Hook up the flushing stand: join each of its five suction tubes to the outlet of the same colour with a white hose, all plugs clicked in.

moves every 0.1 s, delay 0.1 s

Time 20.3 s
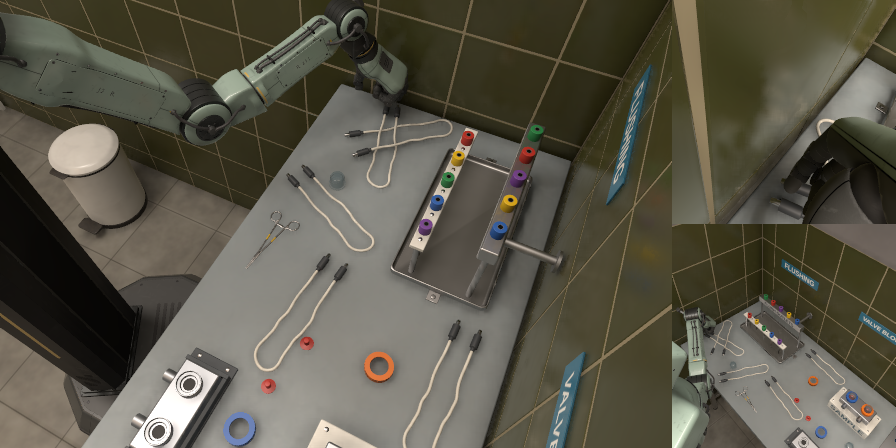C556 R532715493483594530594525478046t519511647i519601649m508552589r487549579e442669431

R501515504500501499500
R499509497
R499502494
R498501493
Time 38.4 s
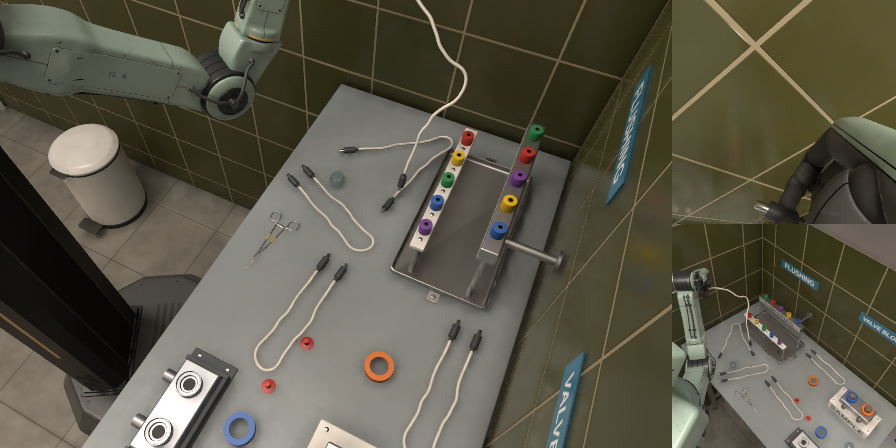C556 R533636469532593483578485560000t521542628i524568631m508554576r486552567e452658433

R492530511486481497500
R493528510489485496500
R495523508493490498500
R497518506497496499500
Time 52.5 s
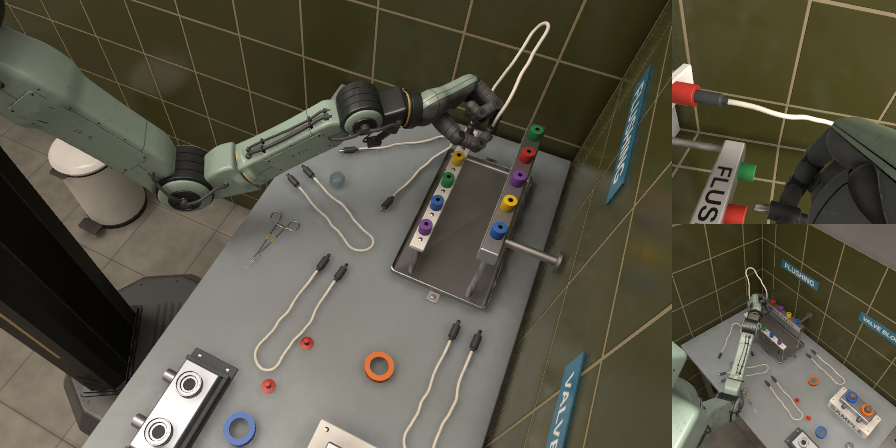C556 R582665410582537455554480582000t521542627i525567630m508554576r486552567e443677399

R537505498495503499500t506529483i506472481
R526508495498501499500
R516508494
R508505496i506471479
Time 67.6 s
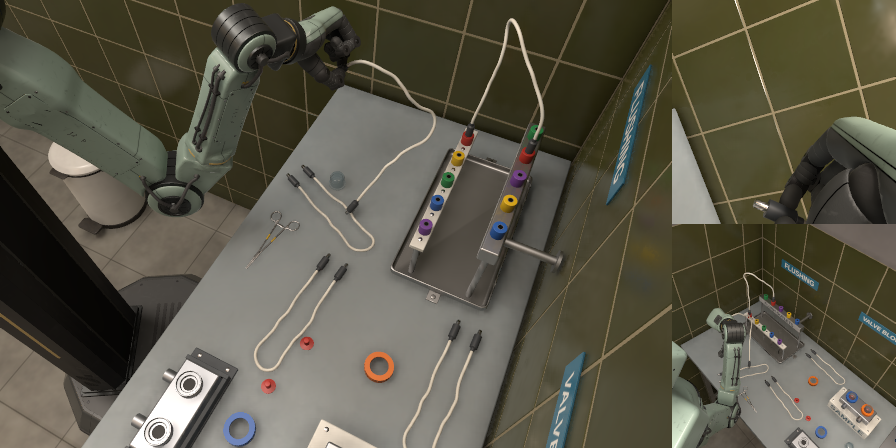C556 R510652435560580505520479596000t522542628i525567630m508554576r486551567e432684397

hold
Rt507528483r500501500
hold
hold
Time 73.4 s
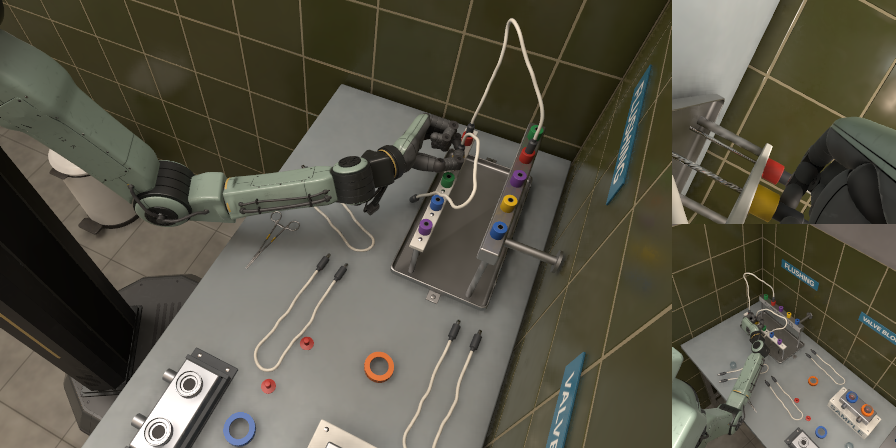C556 R570691422599517497504496600000t517544627i524569631m508554576r486552567e429686392

R501501502t500499500i500499500
R501499502i500500499
Rt500500499i500500499
Rt500500499i500501500
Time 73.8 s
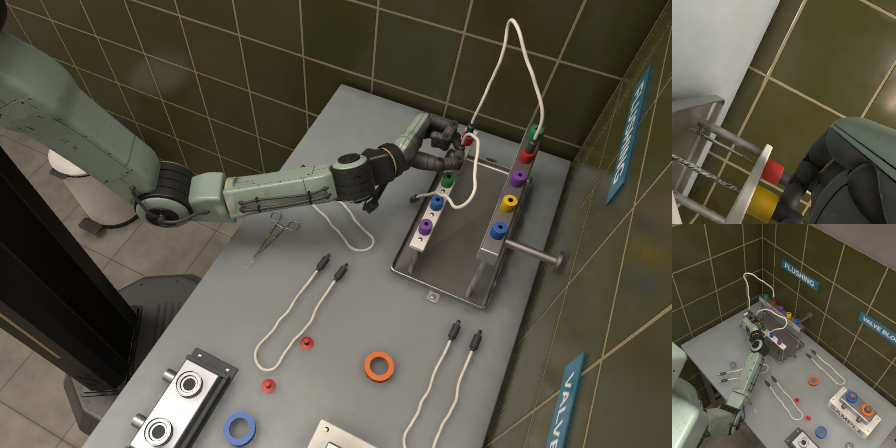C556 R570691422598518496505497600002t517541627i524570631m508554576r486552567e428686392

R501500501t500498500i500502500
Rt501493501i499507500m500499504r500498503
Rt504492502i499507500m500500507r500497507
Rt504494502i499504500m500500507r500497508
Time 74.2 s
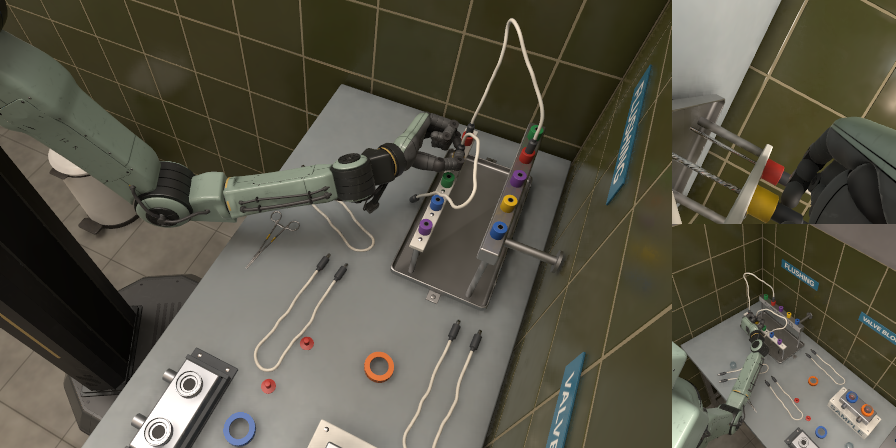C556 R570691423598518496505497600008t518537627i524575631m508553578r486551569e428686393

R499499500t503499501i500502500m500500507r500499507
R493499499m500499506r500500505
R486499499t501499500i500502500m500499505
R477498500i500503500r500500502
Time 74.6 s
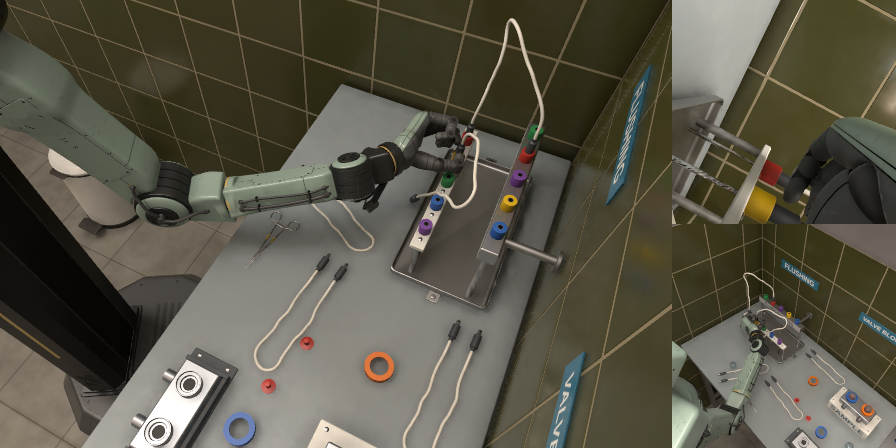C556 R568691423598518496504497600013t522534629i523579631m508553588r486549578e425687392

R469498501500500502500t500498500
R463505503502498506500
R460513504503496511500
R461516504503496512500
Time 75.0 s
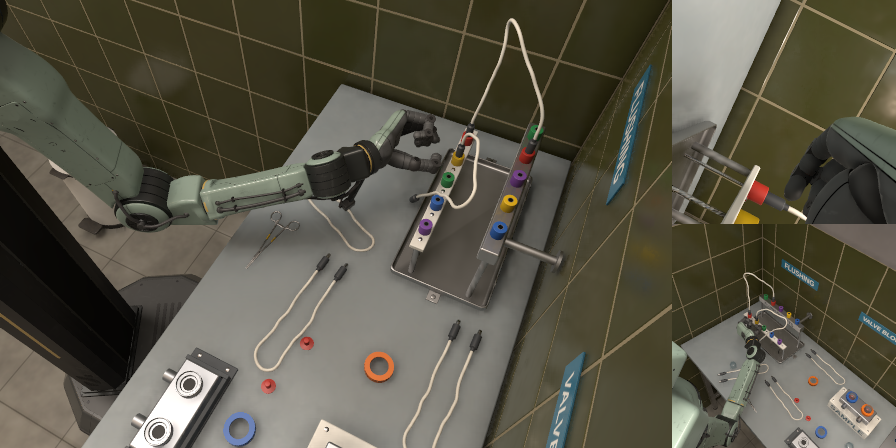C556 R554692424597524499502496600016t522532629i523581631m508553589r486549579e413692392

R465514504503497512500
R472511503502497510500
R481508502502498507500
R491505501
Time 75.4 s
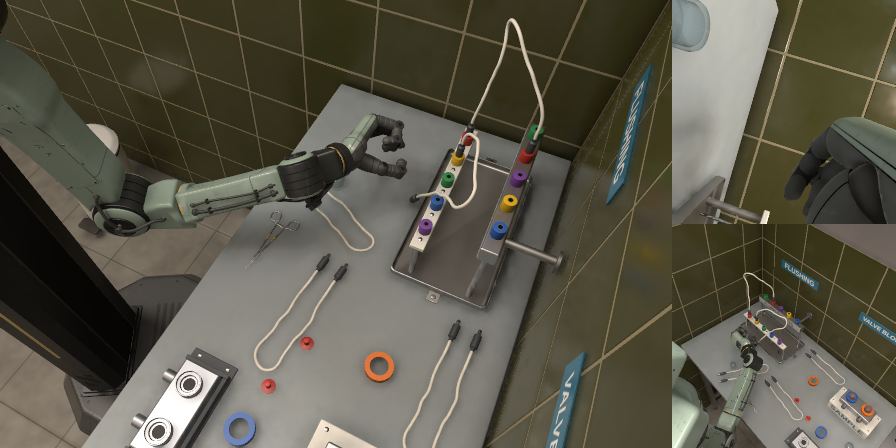C556 R539698426592539504499492600016t522532629i523581631m508553589r486549579e405694392

R498502500
hold
hold
R501498498501503502500
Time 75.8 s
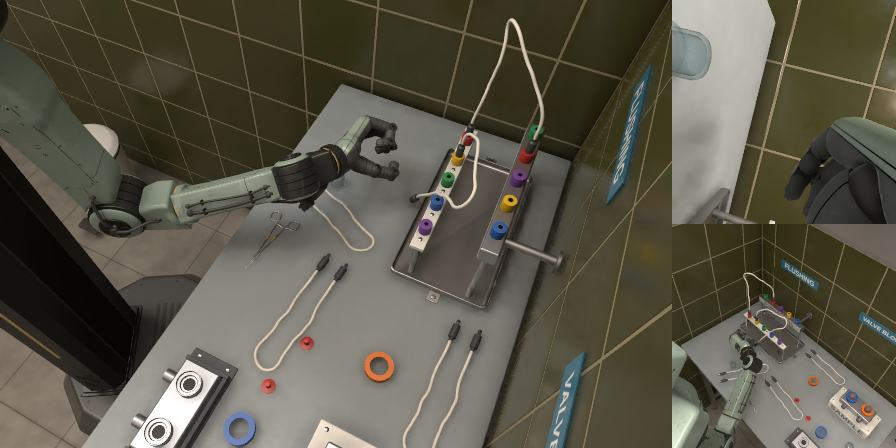C556 R538699426591541505499491600016t522532629i523581631m508553589r486549579e405694392

R502498495503508504500
R505505491506513506500
R507513487509518507500
R509515484511521508500
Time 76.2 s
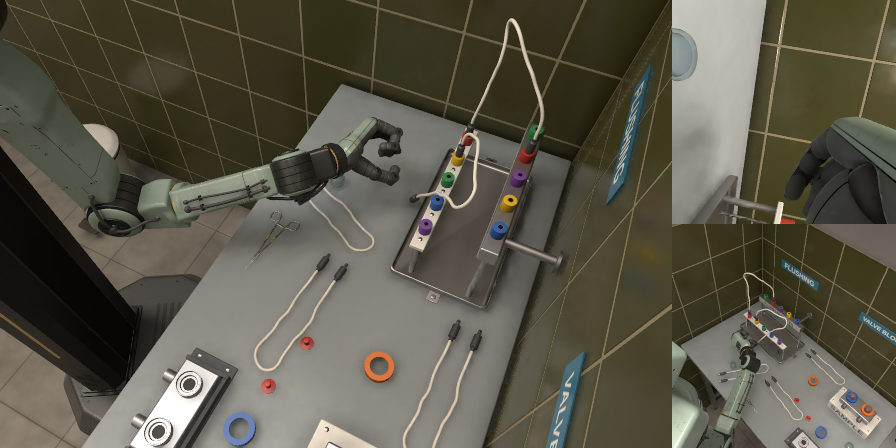C556 R540701421587549492518483597016t522532629i523581631m508553589r486549579e403694392

R510513482511521509500
R509509481511520508500
R507508482510518506500
R507510488507513504500
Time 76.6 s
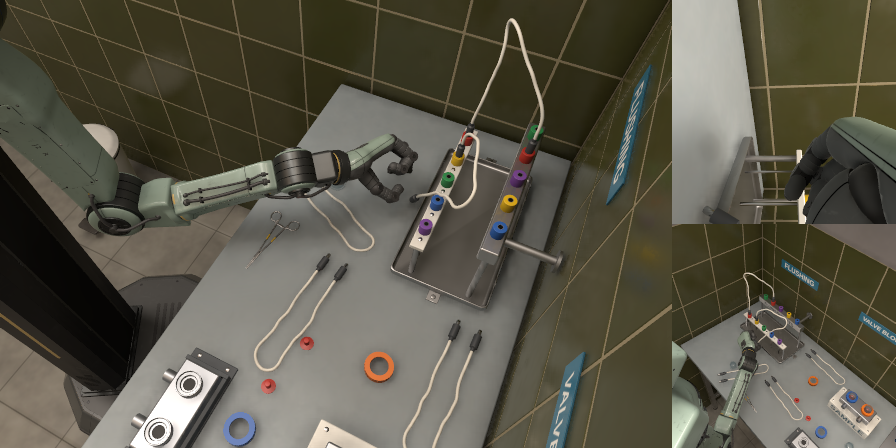C556 R543707413576561477548472583016t522532629i523581631m508553589r486549579e403694393

R506512494504508502500
R504508497502504501500
R501503499
hold
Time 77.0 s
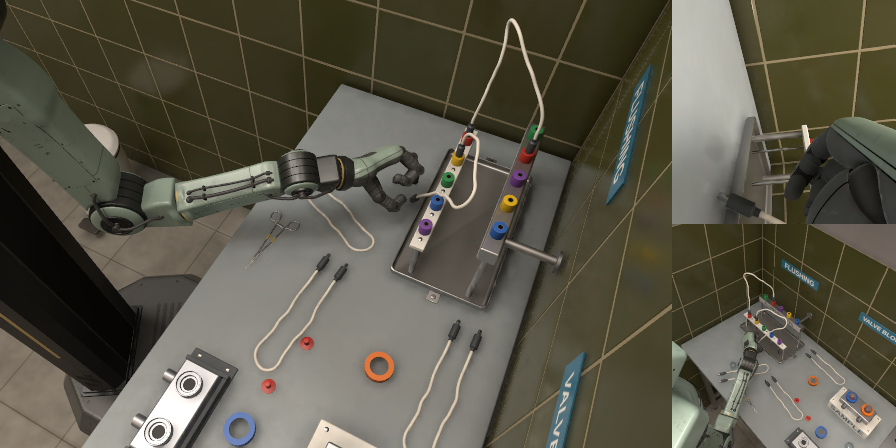C556 R545710411572564474555470578016t522532629i523581631m508553589r486549579e404694393

hold
R502507504
R504514508
R507519508
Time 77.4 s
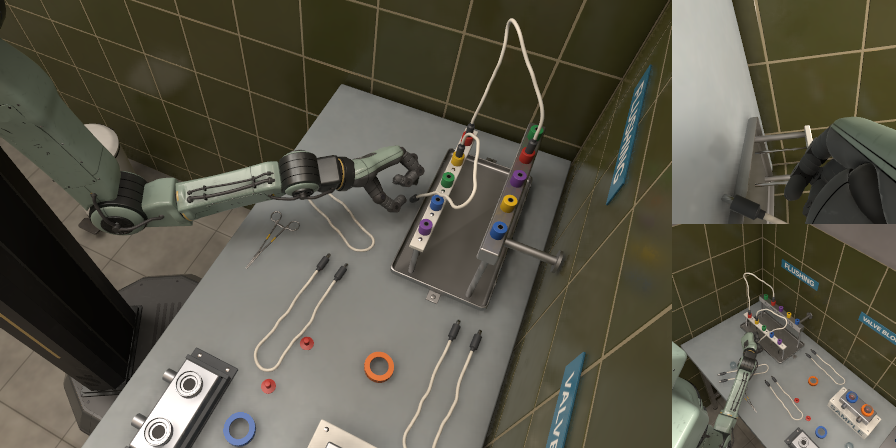C556 R546713412572564474555470578016t522532629i523581631m508553589r486549579e405694393

R510520506499500500500
R511517501
R509513498
R505507498
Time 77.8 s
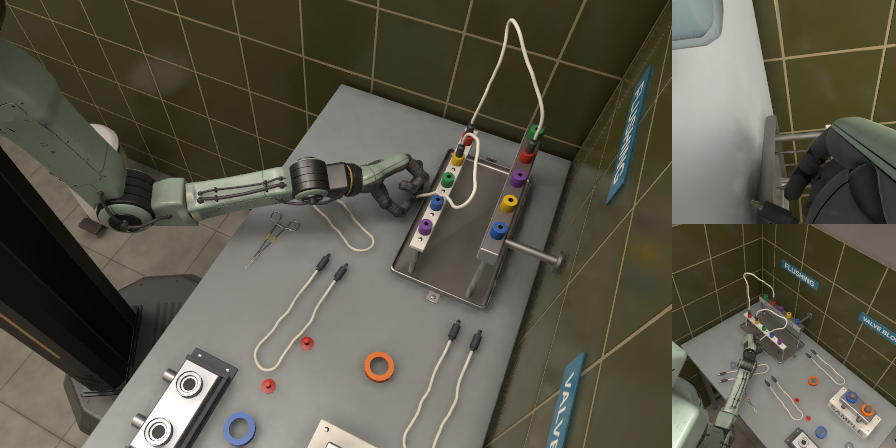C556 R550721413572563473555471578016t522532629i523581631m508553589r486549579e408693394

hold
hold
Rt500502500i500498500
Rt500505500i500495500
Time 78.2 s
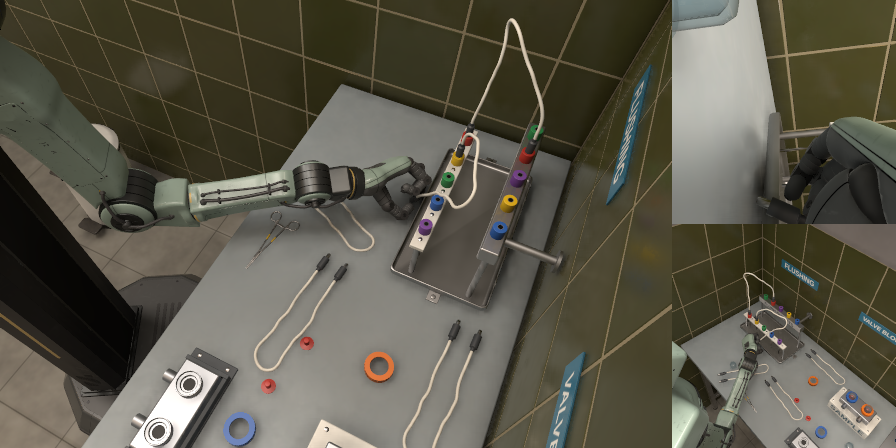C556 R550721413572563473555471578015t522532629i523581631m508553589r486549579e409693394

Ri500495500
Ri500495500
R500500500i501495500
Rt500501500i501495500
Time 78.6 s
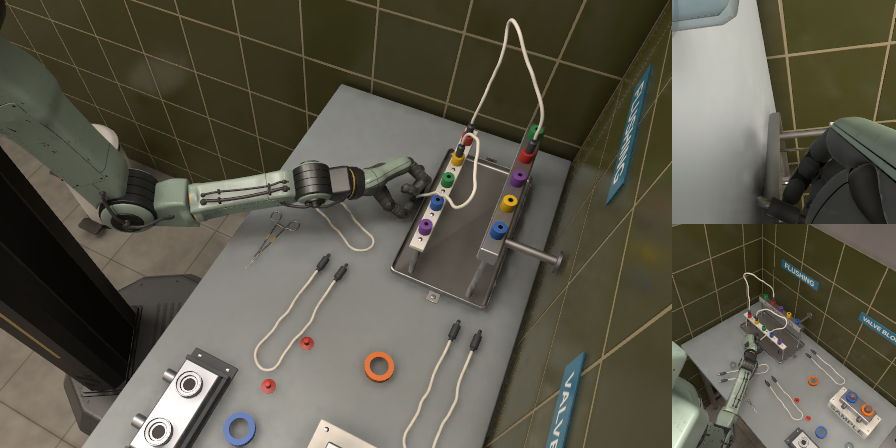C556 R550721413572564473555471578007t522537629i524575631m508553589r486549579e409693394

Rt500502500i501494500
Rt500503500i500495500
Rt500503500i500494500
Rt501504498i501495497
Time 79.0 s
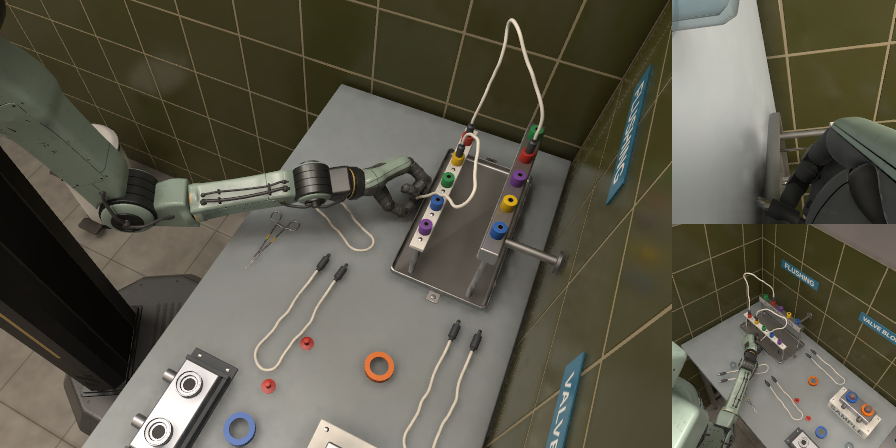C556 R550721413572563473555471578003t522538629i524569632m508553589r486549579e409693394

Rt502515491i503484489m500500497r500500497
Rt504526484i506476481m500500496
Rt504527483i503474480r500500496
Rt506527485i501474481m500500496r500500497
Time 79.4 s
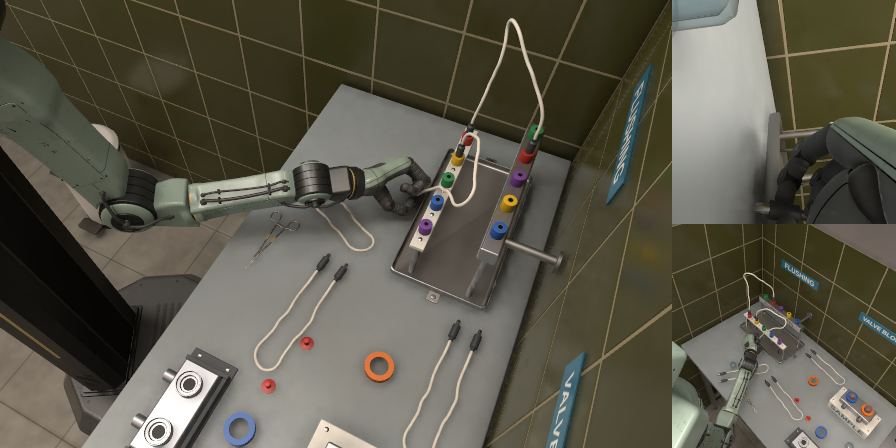C556 R550721413572564473555471578000t520542626i526567629m508553586r486549576e409693394

Rt507526487m500500496r500500497
Rm500500496r500500497
Rt507526485m500500496r500501497
hold
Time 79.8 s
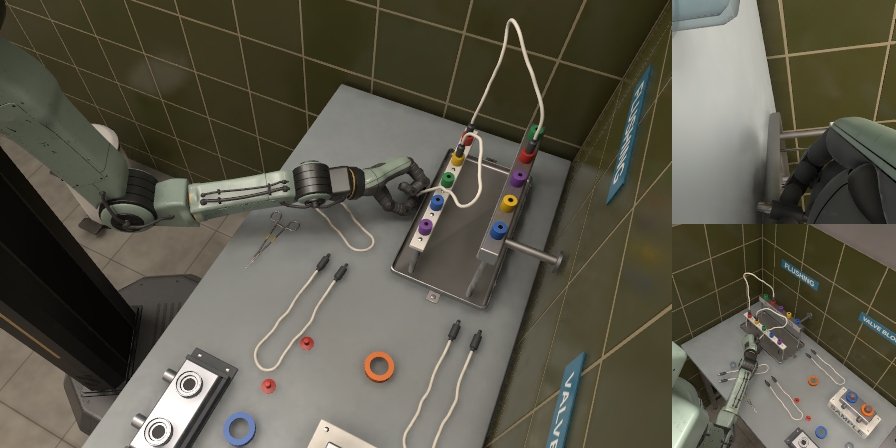C556 R550721413572563473555471578000t520542626i525568630m508553581r486549572e409693394

R500499500m500500497r500501497
R499494500m500500497r500501497
R499487500
R499478500m500501498r500501498
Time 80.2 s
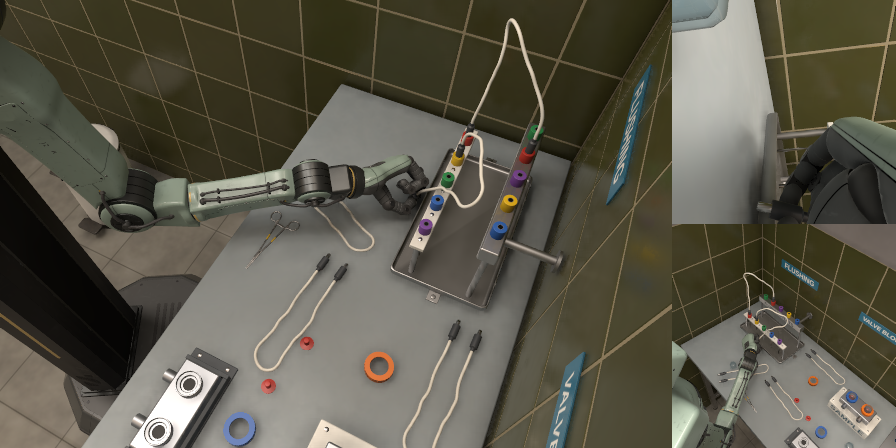C556 R550718413572563473555471578000t520542626i525568630m508553577r486550569e409693394

R499471500
R500463498500501500500
R502456495499501499500
R505454492497502498500
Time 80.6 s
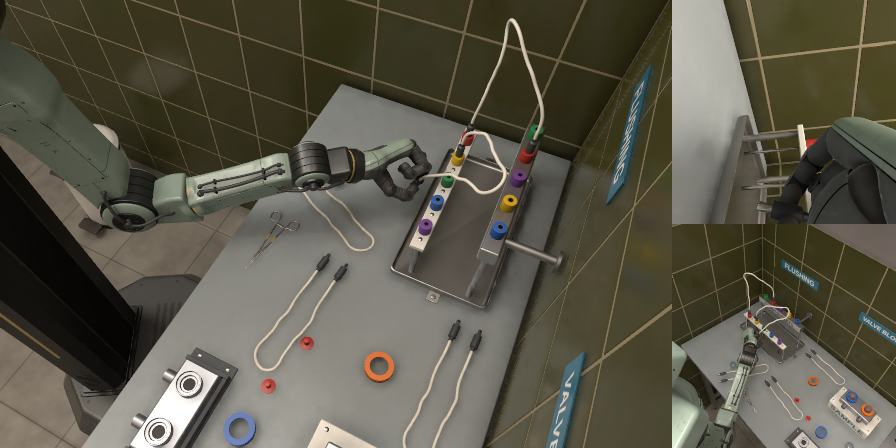C556 R550702412573563472555471578000t520542626i525568630m508554576r486551567e411692394

R509456489496503497500
R514458485494504495500
R518461480492505494500
R521465478491506493500
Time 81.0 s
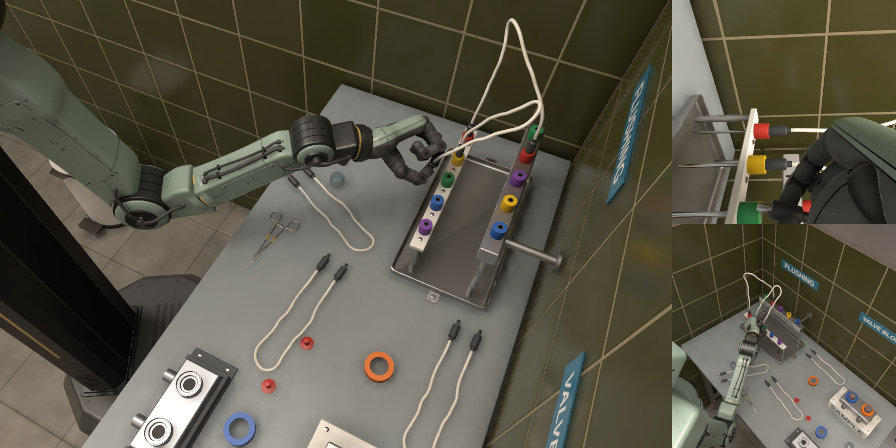C556 R556684405575555463558474577000t520542626i525568630m508554576r486551567e418690394

R523468476491506492500t508526486i506473481r500501500
R525471475490506492500
R527472474490506492500
R529477473491506493500
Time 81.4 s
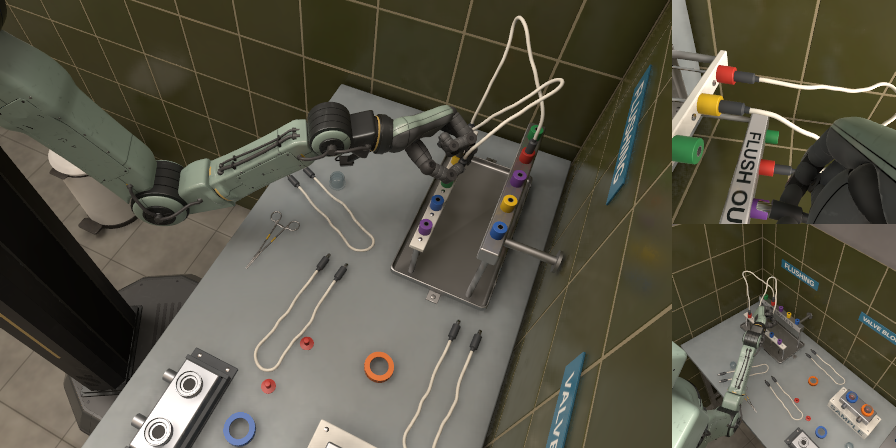C556 R567670393576540449562478575000t520542627i525568630m508554576r486552567e428686394

R530483472493505494500
R529493474496503496500
R526502478
R520507484500500499500
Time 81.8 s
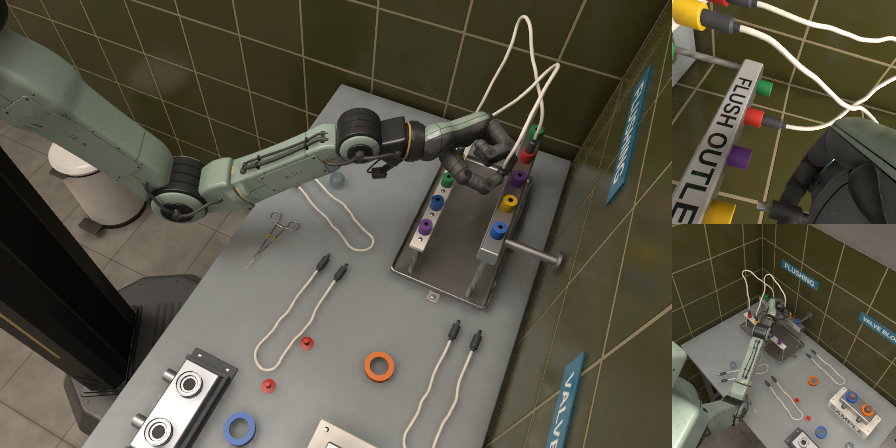C556 R580666382575532443565480574000t520542627i525568630m508554576r486552567e438681391

R513507490
R506505495
hold
Rt506528484i506472480
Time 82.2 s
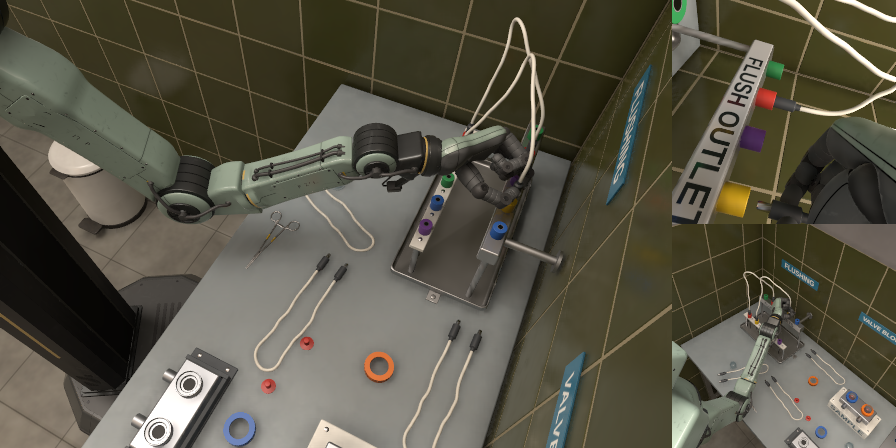C556 R583668379576531443564479574000t520542627i525568630m508554576r486552567e440679390

hold
hold
hold
hold
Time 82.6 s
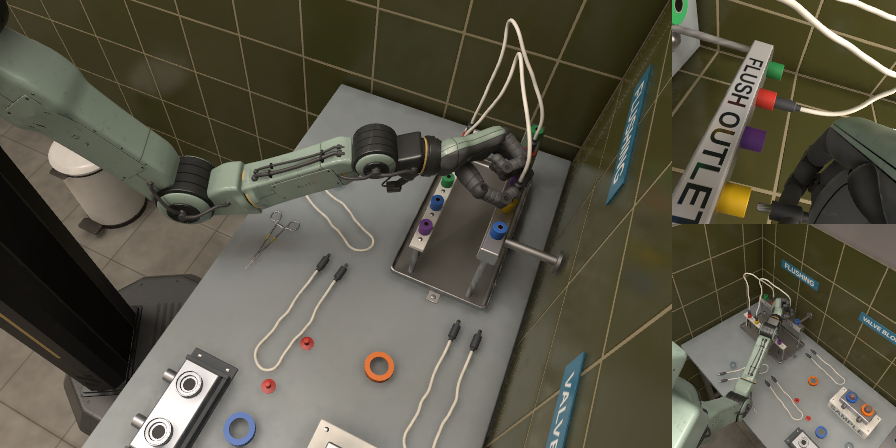C556 R583668379576531443564479574000t519542627i525567630m508554576r486552568e440680390

hold
hold
hold
hold
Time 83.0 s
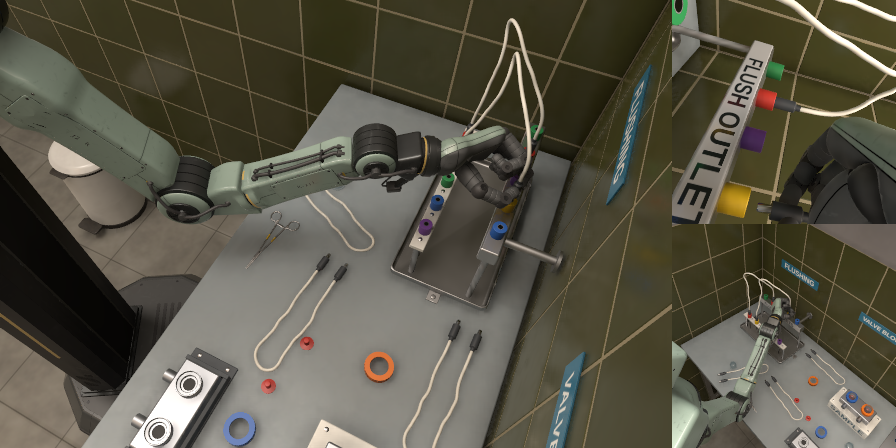C556 R583668379576531443564479574000t519542627i525567630m508554576r486552568e440680390

hold
R500502501501500498500
R500504501501500497500
R500504501501500498500
R500502500
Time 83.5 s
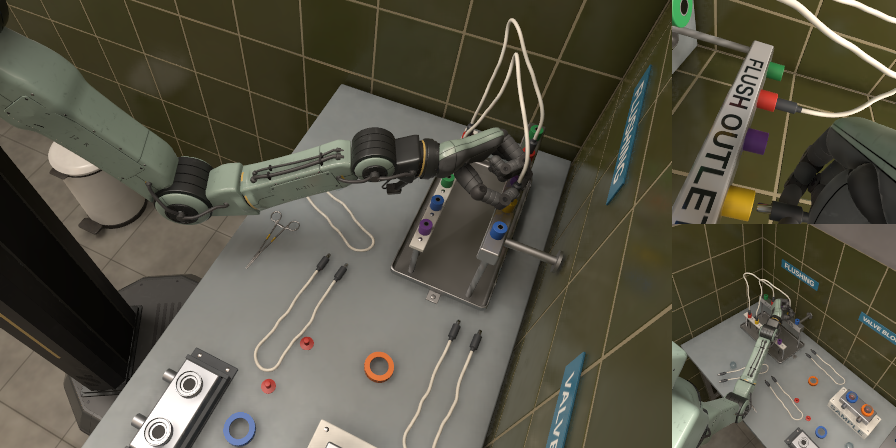C556 R583669379577530443564476573000t519542627i525567630m508554576r486552568e439680390

R500505500
R500507500
hold
hold
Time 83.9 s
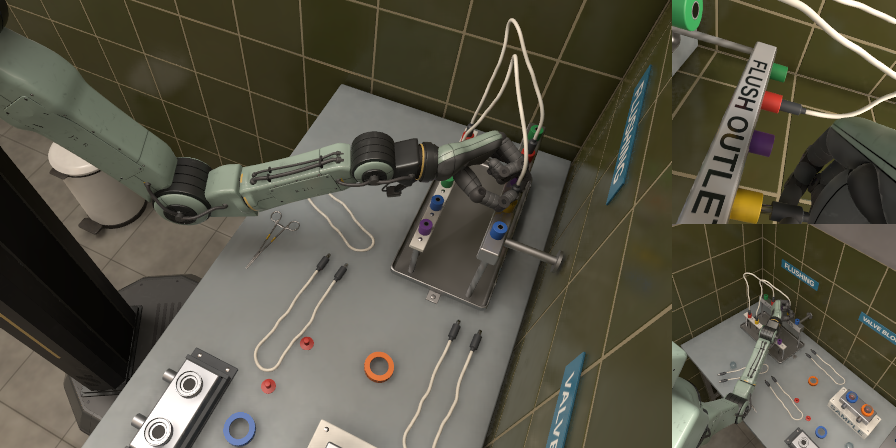C556 R583670379577530443564476573000t519542626i525567630m508554576r486552568e438681390

hold
R500506499
R500510499
R500512498
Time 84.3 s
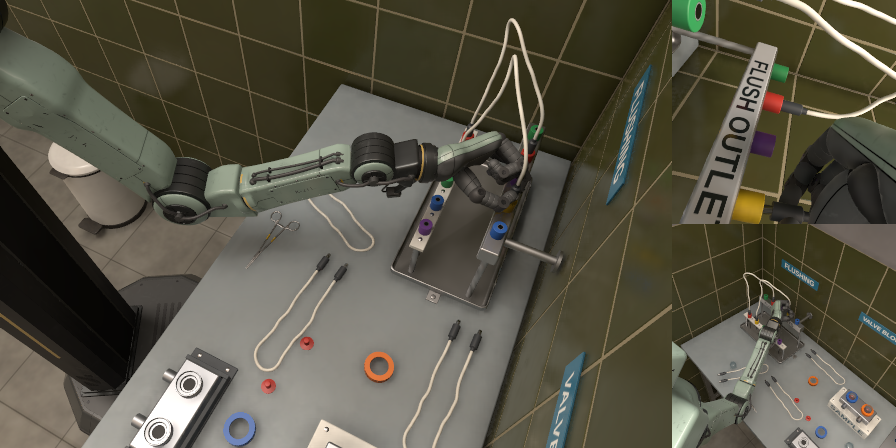C556 R583671379577530443563476573000t518543626i525568630m508554576r486552568e438681390

R500513497
R500517496
R499520495
R498522494
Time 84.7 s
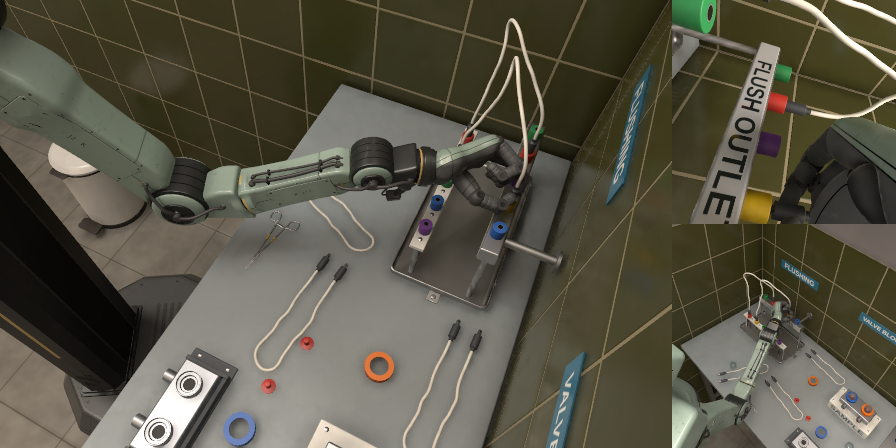C556 R583673379577529443563475573000t517544626i525568631m508554576r486552568e437681390

R498522493
R498520494i506470478
hold
R499519496
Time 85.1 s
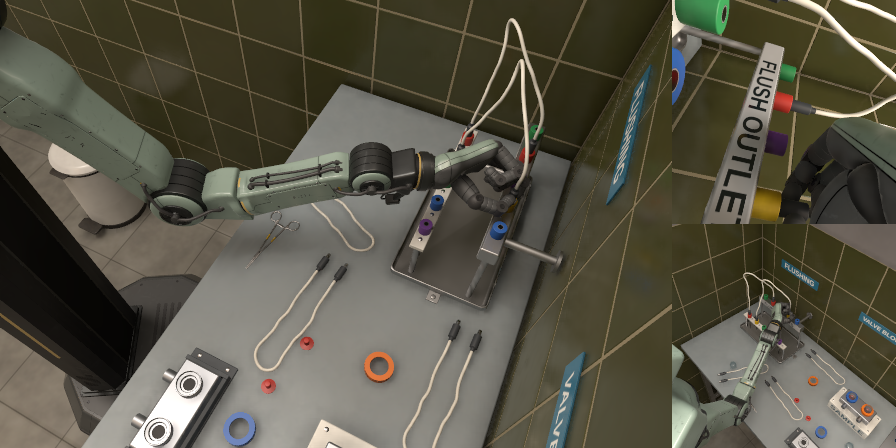C556 R583674378577529443563474573000t516547624i525571632m508554576r486552568e437681389

Rt510522488i507468477
hold
Rt509520491i507468475
hold
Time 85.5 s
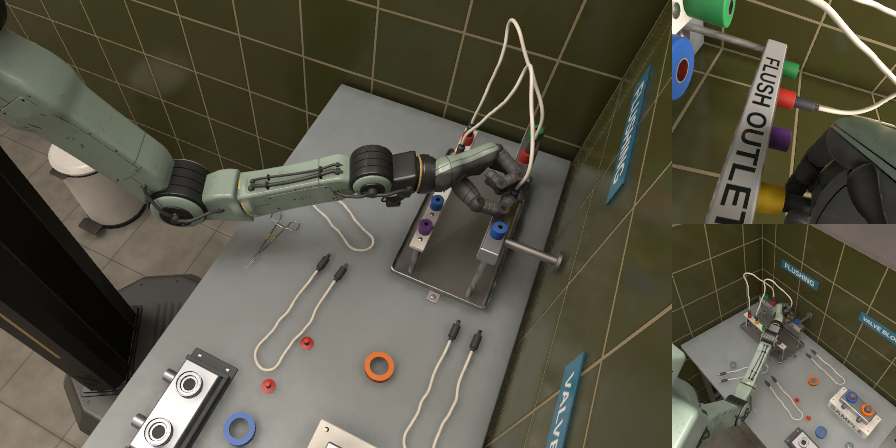C556 R583675377577529443563475573000t516550622i524569633m508555576r486552568e437681389

R498515500t510519491
R499508504t509512496i506476482m500500502r500498502
R501501507t506497503i502493492m500498508r500497507
R500500507t504487506i500506497m500499509r500498507
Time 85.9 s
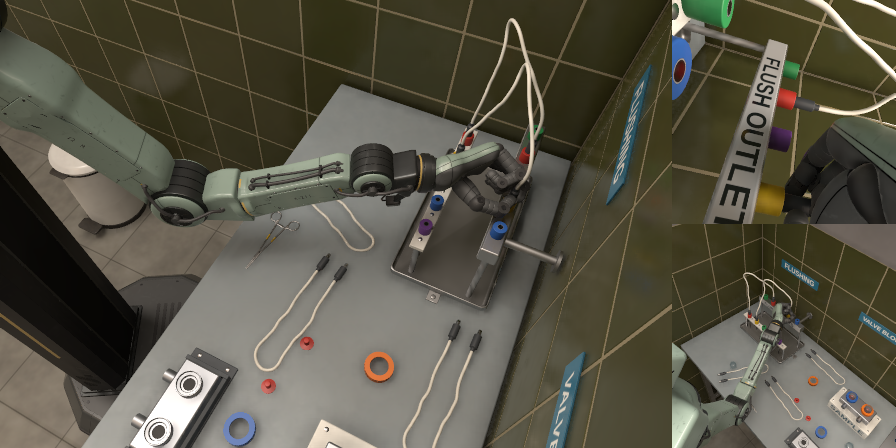C556 R583674377576530443564476573000t517548623i524569633m508554578r486550571e437681390

R499500506t504487506i499509497m500499507r500498509
R499500505t504489504i499508498m500500505r500499508
R500499501t504493502i499504500m500500507r500499505
Rt503496501i500500501m500500505r500500501
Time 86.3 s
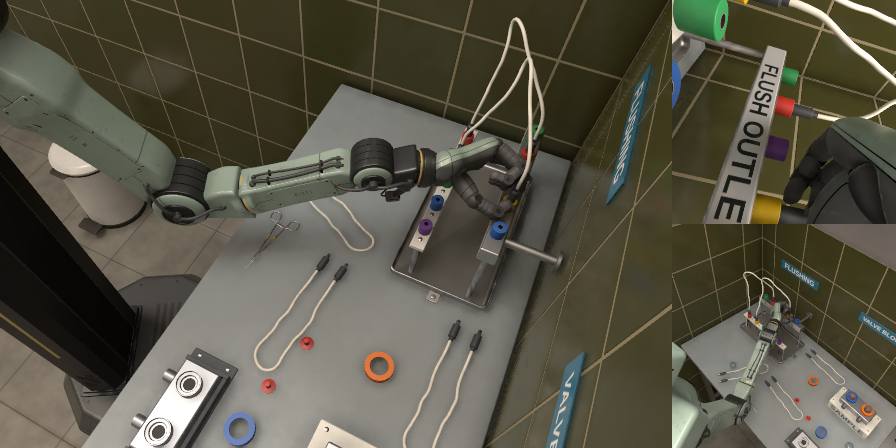C556 R583674380577530443564476573013t523533630i523578630m508552587r487548581e437681390

hold
R500501499t499502499i500499500
R501501498t498504499
hold
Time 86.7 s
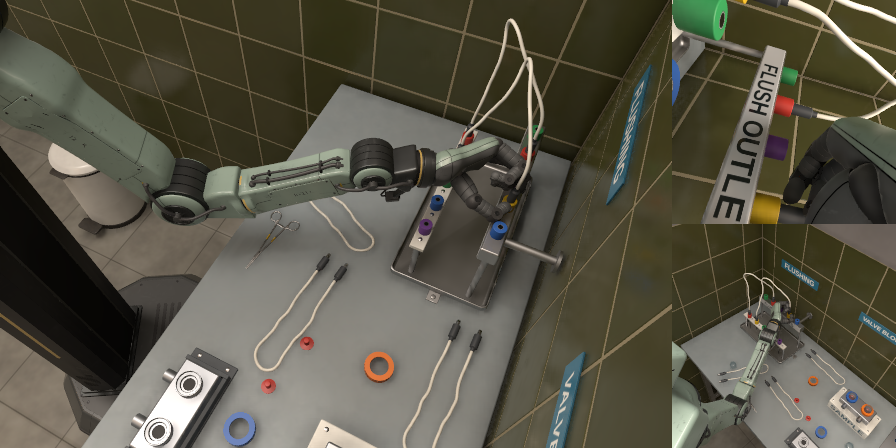C556 R583674379577530443563476573012t523534629i523577630m508552589r486548580e437681390

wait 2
Rm499500502
hold
R500501499t500499500i500501500
R497501502m500500502
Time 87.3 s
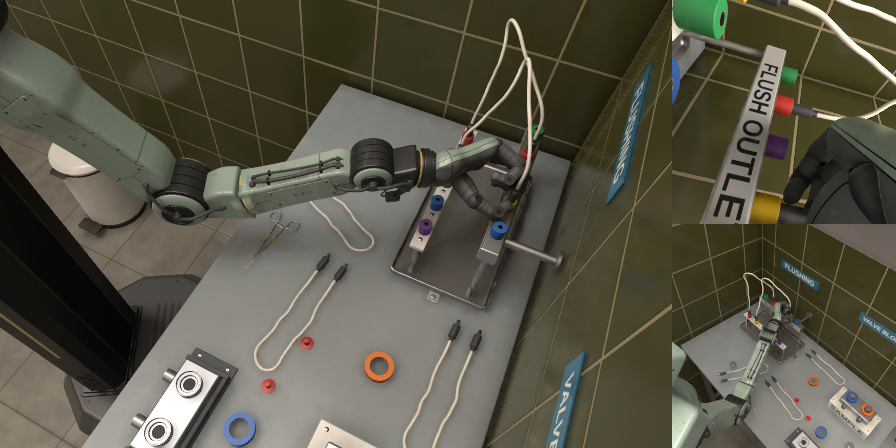C556 R583674379577530443564476573010t522536629i523577630m507552589r487548580e437681390

R491500506
R483498513m501500500
R475495519m500500499
R470495522m500500499
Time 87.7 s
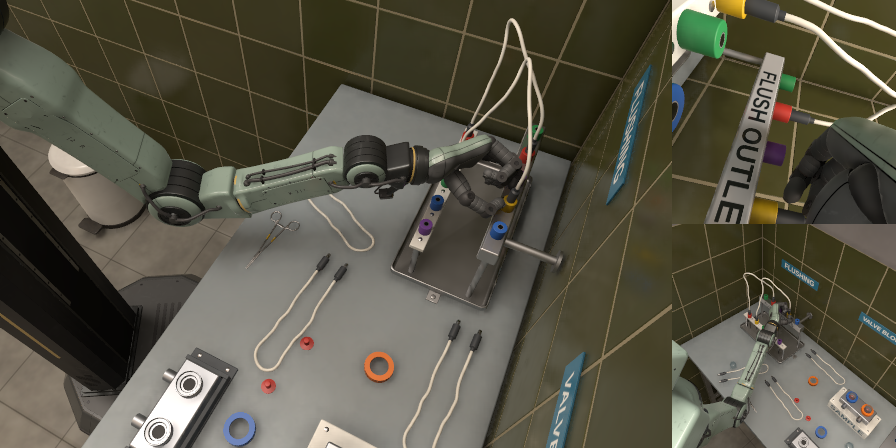C556 R578674383577530443564476573011t522535629i523578630m508552591r487548580e431685392

R469496523t500498500i499502500
R468498522502500502500t500497500i499503500
R465501521505501504500
R461509518511503508500i500501500
